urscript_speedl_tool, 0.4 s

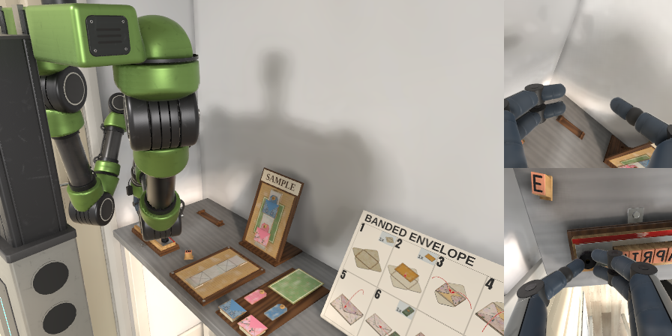R -393 672 1249, 1 100 -1, 66 -1 -75, 9, tips 0 -13 144, 12 13 146, -12 13 146. L -259 365 1386, 51 56 66, 86 -40 -32, 51, tips 0 34 131, 12 -33 133, -12 -33 133. Base. Camera 727, 0 36 93, 100 0 0

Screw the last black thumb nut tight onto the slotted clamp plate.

speedl(in_tool([0.001, 0.000, -0.001, 0.00, 0.01, -2.00]), a=5) # right
rq_move(210) # right
set_thumb([0.000, -0.001, 0.000]) # right
set_index([0.000, -0.002, -0.001]) # right
set_middle([0.000, -0.002, 0.001]) # right
speedl(in_tool([0.000, 0.000, 0.000, 0.00, 0.00, 0.00]), a=5) # left
rq_move(153) # left
set_thumb([0.000, 0.000, 0.000]) # left
set_index([0.000, 0.000, 0.000]) # left
set_middle([0.000, 0.000, 0.000]) # left
set_base([0.000, 0.000, 0.000])
